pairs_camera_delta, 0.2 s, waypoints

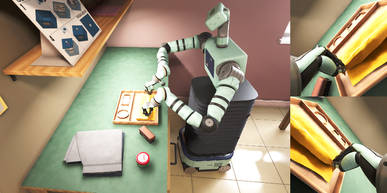R 30 -25 1353, 2 78 63, -100 -3 7, 0, tips 14 32 104, 18 41 105, 6 40 104. L 14 113 1183, 2 78 63, 100 3 -7, 0, tips 13 -28 104, 18 -38 104, 4 -35 103. Base. Camera 879, -3 -78 -63

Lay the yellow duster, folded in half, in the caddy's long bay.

R: position x=+1 y=+1 z=+0 rotation rx=+0.1 ry=+0.1 rz=-0.2 thumb thumb_x=+3 thumb_y=+30 thumb_z=-16 index index_x=-4 index_y=-22 index_z=-12 middle middle_x=-2 middle_y=-8 middle_z=-5 | L: position x=+1 y=+1 z=+1 rotation rx=+0.0 ry=+0.2 rz=-0.1 thumb thumb_x=+4 thumb_y=-31 thumb_z=-15 index index_x=-3 index_y=+20 index_z=-12 middle middle_x=+1 middle_y=+7 middle_z=-4 | base forward=+0 left=+0 turn_left=+0.0
